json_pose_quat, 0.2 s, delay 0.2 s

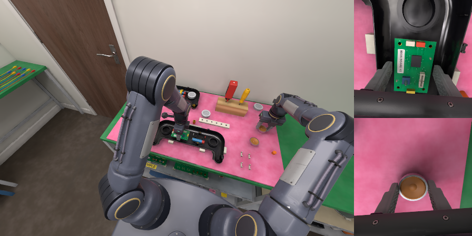R 613 -346 42, 0 0 -100, 1 -100 0, 49. L 442 118 37, 0 0 -100, 100 0 0, 70. Base. Camera 45 20 716, 58 17 -80, 29 -96 0
{"right": {"position": [0.613, -0.346, 0.042], "rotation": [0.001, 1.000, 0.004, -0.002], "gripper": 0.049}, "left": {"position": [0.442, 0.118, 0.037], "rotation": [0.000, -0.707, -0.707, 0.001], "gripper": 0.070}, "base": [0.000, 0.000, 0.000]}

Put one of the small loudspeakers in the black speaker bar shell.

{"right": {"position": [0.608, -0.333, 0.059], "rotation": [0.000, 1.000, 0.017, -0.003], "gripper": 0.047}, "left": {"position": [0.445, 0.131, 0.073], "rotation": [0.001, -0.705, -0.709, 0.001], "gripper": 0.076}}
